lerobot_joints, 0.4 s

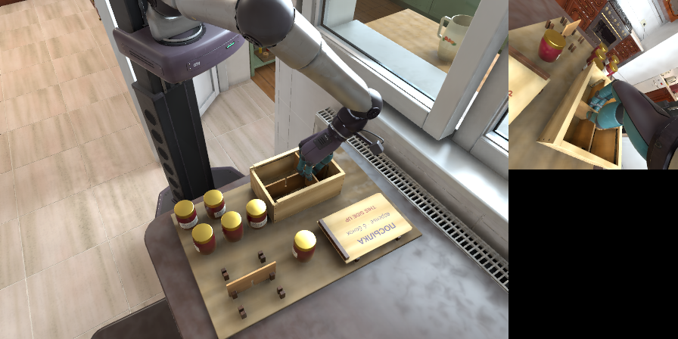R joints 8 81 40 79 113 -86 -13, 485 44 92, -13 -2 -99, -36 -93 6, 0, tips 15 40 124, 24 54 126, 6 54 125, -9 38 59, -20 38 54. Torso joints 819. Base. Camera 792 -482 817, -46 46 -76, 74 68 -4
{"j1.pos": 7.8, "j2.pos": 80.6, "j3.pos": 40.0, "j4.pos": 79.3, "j5.pos": 112.7, "j6.pos": -85.6, "j7.pos": -13.2, "grip.pos": 0, "thumb_x.pos": 14.8, "thumb_y.pos": 39.8, "thumb_z.pos": 124.1, "index_x.pos": 23.6, "index_y.pos": 53.6, "index_z.pos": 125.6, "middle_x.pos": 5.6, "middle_y.pos": 53.9, "middle_z.pos": 124.9, "ring_x.pos": -9.3, "ring_y.pos": 37.9, "ring_z.pos": 59.0, "little_x.pos": -20.4, "little_y.pos": 38.0, "little_z.pos": 54.0, "t1.pos": 819.4, "forward.pos": 0.0, "left.pos": 0.0, "turn_left.pos": 0.0}

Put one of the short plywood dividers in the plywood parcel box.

{"j1.pos": 7.4, "j2.pos": 82.1, "j3.pos": 39.5, "j4.pos": 78.2, "j5.pos": 112.2, "j6.pos": -85.0, "j7.pos": -13.2, "grip.pos": 0, "thumb_x.pos": 17.0, "thumb_y.pos": 56.6, "thumb_z.pos": 117.3, "index_x.pos": 21.7, "index_y.pos": 45.1, "index_z.pos": 122.4, "middle_x.pos": 5.3, "middle_y.pos": 46.2, "middle_z.pos": 121.1, "ring_x.pos": -9.5, "ring_y.pos": 37.9, "ring_z.pos": 58.8, "little_x.pos": -19.2, "little_y.pos": 37.9, "little_z.pos": 54.8, "t1.pos": 819.4, "forward.pos": 0.1, "left.pos": 0.0, "turn_left.pos": 0.0}
